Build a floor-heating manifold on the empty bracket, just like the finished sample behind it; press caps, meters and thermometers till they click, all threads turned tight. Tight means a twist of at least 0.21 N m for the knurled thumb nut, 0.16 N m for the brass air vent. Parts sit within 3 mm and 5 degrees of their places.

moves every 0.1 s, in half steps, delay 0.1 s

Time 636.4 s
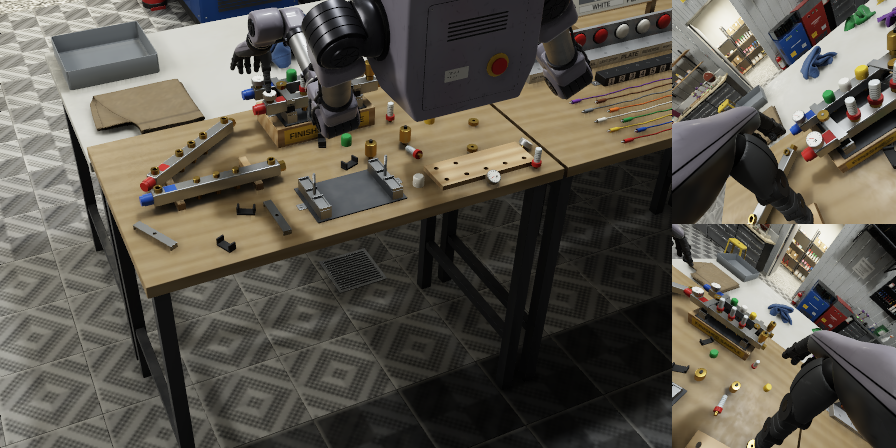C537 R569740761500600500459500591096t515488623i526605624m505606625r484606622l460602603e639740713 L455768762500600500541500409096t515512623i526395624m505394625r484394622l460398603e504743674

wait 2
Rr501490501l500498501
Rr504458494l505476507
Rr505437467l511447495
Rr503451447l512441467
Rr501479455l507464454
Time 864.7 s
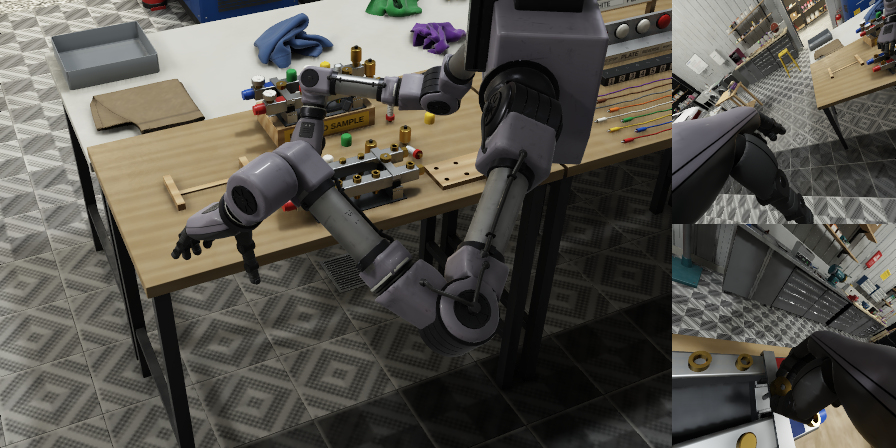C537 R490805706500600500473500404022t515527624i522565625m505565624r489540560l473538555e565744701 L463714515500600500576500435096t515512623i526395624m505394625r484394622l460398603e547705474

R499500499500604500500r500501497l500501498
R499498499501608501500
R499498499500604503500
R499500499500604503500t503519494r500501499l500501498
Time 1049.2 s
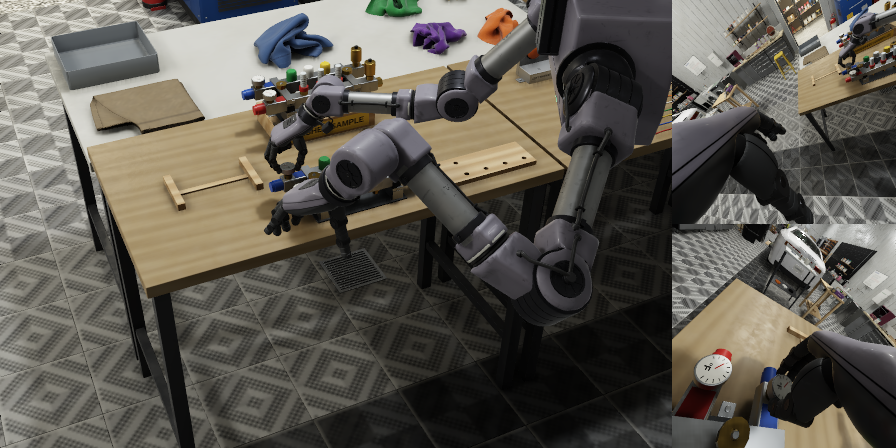C537 R473803711499600500401499487030t515523624i522567625m505568625r488543556l472540551e573741689 L497714530500600500576500435096t515512623i526395624m505394625r484394622l460398603e581705489

R500498500
hold
R500498500
hold
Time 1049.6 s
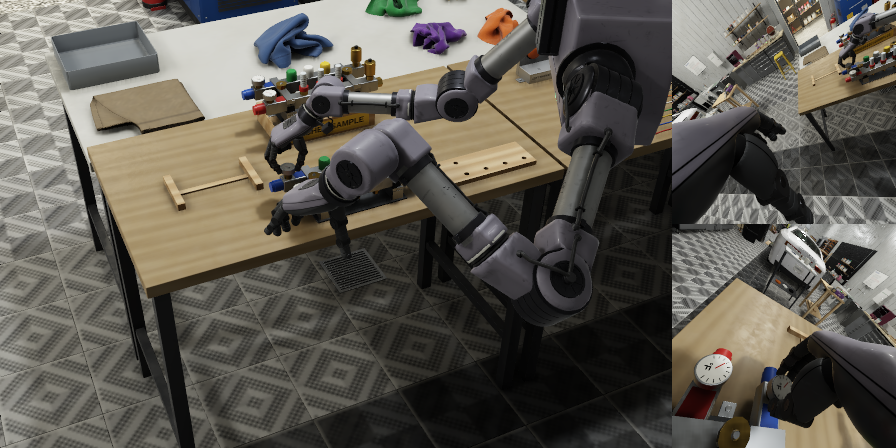C537 R473803711499600500401499487030t515523624i522567625m505568625r488543556l472540551e572741689 L497714530500600500576500435096t515512623i526395624m505394625r484394622l460398603e581705489

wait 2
Rt502525493i499487497m500489496
R500500500t504537486i499481494m500483493
R500502500500502500500t504539485i498480493m500482492
R503506500t504540484i498479493m500480492
R506510500
R506516500
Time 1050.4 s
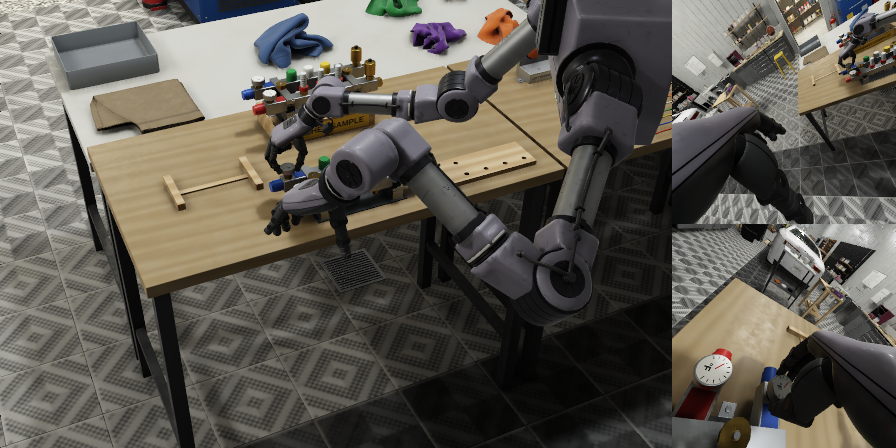C537 R473803711498600500401498488029t515523624i522567625m505568625r488543556l472540551e573741689 L497714530500600500576500435096t515512623i526395624m505394625r484394622l460398603e581705489

R508520500
R510522498
R510524498
R511528500
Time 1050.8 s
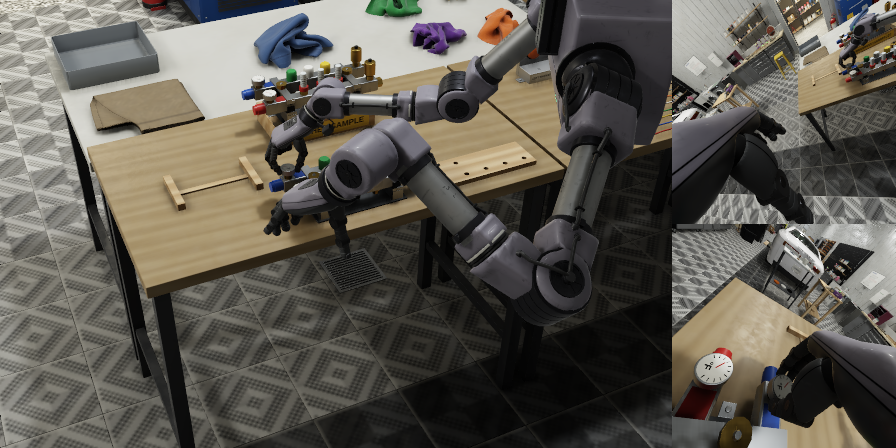C537 R473804711498600500401498488029t515523624i522567625m505568625r488543556l472540551e573741689 L497714530500600500576500435096t515512623i526395624m505394625r484394622l460398603e581705489

R511526500
R511528500
R511530500
R503500500500500500500
hold
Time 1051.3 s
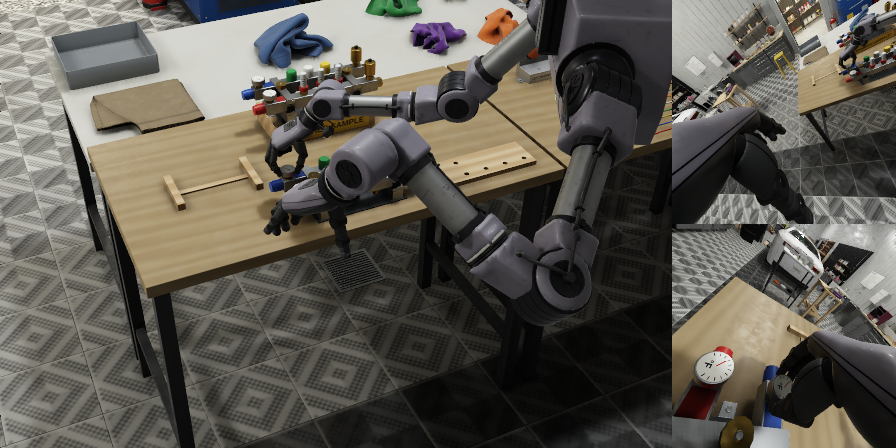C537 R473805711497600500401497488029t515523624i522566625m505567625r488543556l472540551e573741689 L497714530500600500576500435096t515512623i526395624m505394625r484394622l460398603e581705489

hold
Ri498478492
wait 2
Rt504533488i499482494m500484493l500501499
Rt504535487i498481494m500483493l500501500
Rt505538485i498479493m500481492
Rt505540483i498478492m500480491
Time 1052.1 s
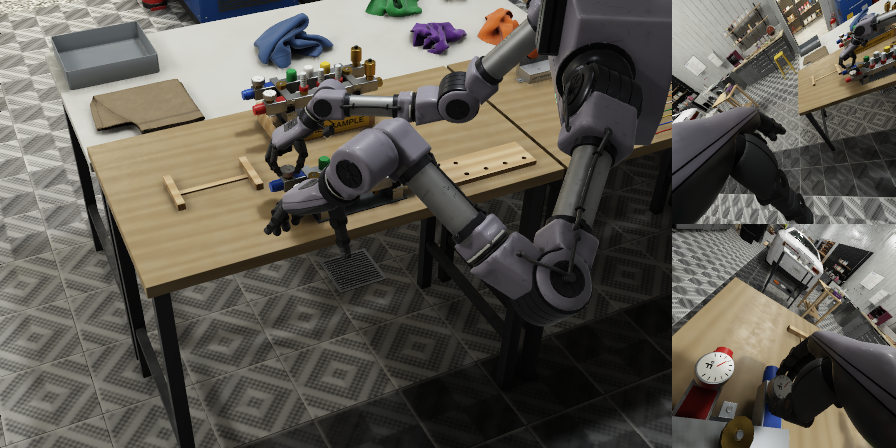C537 R473805711497600500401497488029t515523624i522567625m505568625r488543556l472541551e573741689 L497714530500600500576500435096t515512623i526395624m505394625r484394622l460398603e581705489

hold
hold
R503500500
R503496500
hold
R500496500
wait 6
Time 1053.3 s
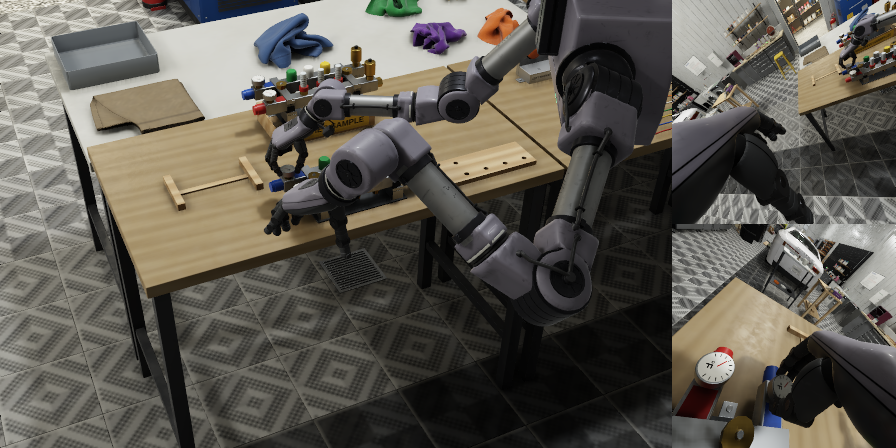C537 R474805711497600500401497488029t514524624i522567626m505568625r488543556l472541551e573741689 L497714530500600500576500435096t515512623i526395624m505394625r484394622l460398603e581705489

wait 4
R500494500
R500492500
R500488500
R500482500501500499500
R499478501
R499478501500500497500
